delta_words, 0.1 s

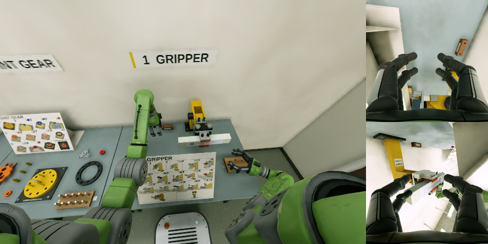R 295 695 318, -86 7 50, -50 0 -86, 69, tips 18 -43 147, 18 42 147, -18 42 147, -18 -43 147. L -156 596 454, 6 100 4, -13 -3 99, 40, tips 18 28 147, 18 -28 147, -18 -28 147, -18 28 146. Base. Camera 1609, 0 76 66, 100 0 0

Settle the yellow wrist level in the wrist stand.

done
